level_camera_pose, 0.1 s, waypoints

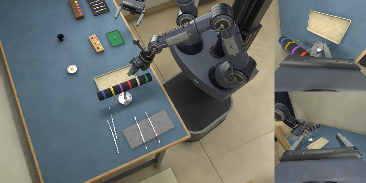R -27 1170 1026, -36 7 -93, -93 -4 35, 110. L -1 1283 776, -50 84 -19, 67 52 53, 18. Camera 1402, 2 89 46, 100 -2 0
R493792506464507407407496535110 L500821444450584481567552553018

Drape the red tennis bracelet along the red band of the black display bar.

R493792507464507407407496535110 L500808443451586487565546560018
